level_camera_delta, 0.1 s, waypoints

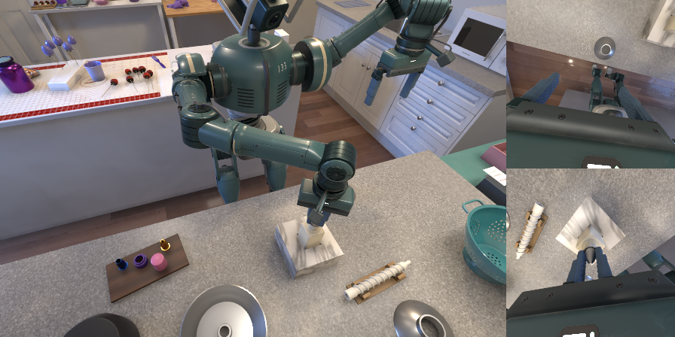R 162 531 322, 0 100 0, -96 0 27, 19. L 371 349 600, 0 100 0, -94 0 -34, 110. Base. Camera 705, 1 73 68, 100 -1 0

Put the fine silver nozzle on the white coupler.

R500500500500499499509 L500500500
